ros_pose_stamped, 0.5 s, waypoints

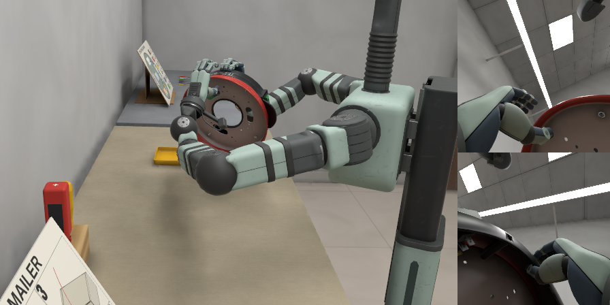R 468 -32 351, 2 99 11, -1 -11 99, 0, tips 12 40 102, 16 50 103, 4 51 104, -10 50 101. L 478 39 352, 0 -100 5, -12 -5 -99, 48, tips 13 -9 104, 18 -70 105, 4 -70 105, -10 -70 102. Base. Camera -103 1272 611, 37 -87 -33, -91 -41 5
right_pose: {position: {x: 0.4682, y: -0.0317, z: 0.3510}, orientation: {x: 0.004, y: 0.669, z: 0.743, w: 0.008}}
right_gripper: {position: 0.0000}
right_thumb: {thumb_x: 0.0122, thumb_y: 0.0398, thumb_z: 0.1016}
right_index: {index_x: 0.0164, index_y: 0.0500, index_z: 0.1033}
right_middle: {middle_x: 0.0037, middle_y: 0.0510, middle_z: 0.1036}
right_ring: {ring_x: -0.0100, ring_y: 0.0500, ring_z: 0.1012}
left_pose: {position: {x: 0.4779, y: 0.0387, z: 0.3524}, orientation: {x: 0.043, y: -0.687, z: 0.724, w: 0.042}}
left_gripper: {position: 0.0483}
left_thumb: {thumb_x: 0.0129, thumb_y: -0.0089, thumb_z: 0.1045}
left_index: {index_x: 0.0176, index_y: -0.0696, index_z: 0.1054}
left_middle: {middle_x: 0.0035, middle_y: -0.0700, middle_z: 0.1053}
left_ring: {ring_x: -0.0104, ring_y: -0.0703, ring_z: 0.1021}
base: {forward: 0.0000, left: 0.0000, turn_left: 0.000}

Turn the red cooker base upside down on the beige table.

right_pose: {position: {x: 0.4678, y: -0.0313, z: 0.3515}, orientation: {x: 0.004, y: 0.670, z: 0.742, w: 0.008}}
right_thumb: {thumb_x: 0.0153, thumb_y: 0.0561, thumb_z: 0.0935}
right_index: {index_x: 0.0166, index_y: 0.0362, index_z: 0.0966}
right_middle: {middle_x: 0.0035, middle_y: 0.0477, middle_z: 0.1016}
right_ring: {ring_x: -0.0099, ring_y: 0.0455, ring_z: 0.0993}
left_pose: {position: {x: 0.4777, y: 0.0100, z: 0.3539}, orientation: {x: 0.042, y: -0.686, z: 0.725, w: 0.042}}
left_gripper: {position: 0.0485}
left_thumb: {thumb_x: 0.0130, thumb_y: -0.0086, thumb_z: 0.1045}
left_index: {index_x: 0.0176, index_y: -0.0698, index_z: 0.1054}
left_middle: {middle_x: 0.0035, middle_y: -0.0701, middle_z: 0.1053}
left_ring: {ring_x: -0.0104, ring_y: -0.0696, ring_z: 0.1021}
base: {forward: -0.0001, left: 0.0000, turn_left: 0.000}
